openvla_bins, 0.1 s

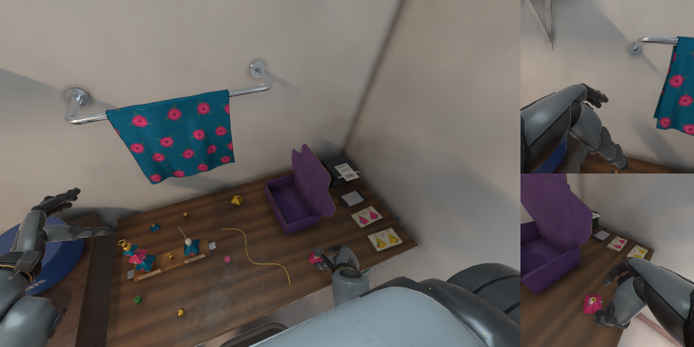R 205 265 642, -31 39 87, 82 -36 45, 32, tips 17 13 124, 27 80 125, 6 44 74, -13 40 66. L -398 91 476, 32 -12 94, 73 67 -16, 96, tips 17 13 122, 29 -106 123, 6 -107 125, -18 -107 121. Base. Camera 1492, 0 -66 -75

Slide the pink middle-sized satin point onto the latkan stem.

126 129 131 128 128 128 86 128 128 128 128 128 128 128 128 128 128 128 128 128 128 128 128 128 128 255 128 128 128 128 128 128 128 128 128 128 128 128 128 128 128
